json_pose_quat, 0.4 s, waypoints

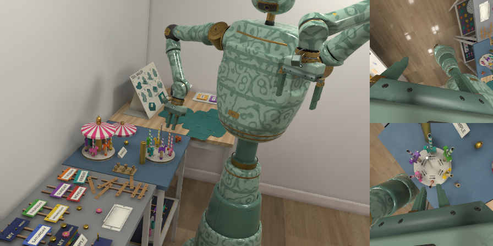R 162 -373 151, 26 6 -96, 22 -97 0, 25. L 300 350 593, 0 0 -100, 0 -100 0, 110. Base. Camera 1250 880 948, -62 -66 -42, -76 65 11
{"right": {"position": [0.162, -0.373, 0.151], "rotation": [0.015, -0.985, -0.112, -0.131], "gripper": 0.025}, "left": {"position": [0.300, 0.350, 0.593], "rotation": [0.000, -1.000, 0.000, 0.000], "gripper": 0.110}, "base": [0.000, 0.000, 0.000]}

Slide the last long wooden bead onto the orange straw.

{"right": {"position": [0.145, -0.426, 0.145], "rotation": [0.006, -0.978, -0.049, -0.203]}}
